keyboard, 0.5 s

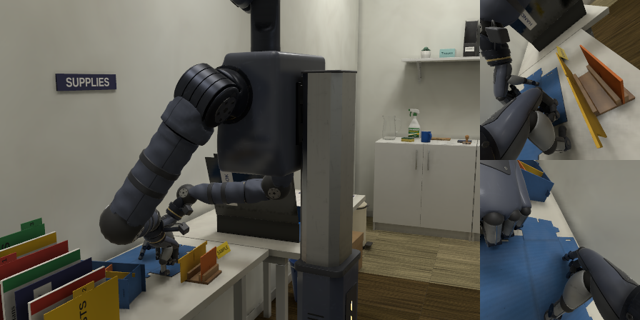R -279 564 1593, -1 100 1, -96 -1 -29, 73, tips 10 -13 122, 15 107 123, 6 44 74, -10 40 67, -22 39 60. L -218 565 1437, 0 100 0, -28 0 -96, 2, tips 16 -22 107, 20 -35 72, 6 -44 74, -10 -40 66, -21 -39 60. Base. Camera 577, 0 15 99, 100 1 0

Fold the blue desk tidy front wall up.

R> x15 thumb 6 1 0 index 0 -1 0 L> f2
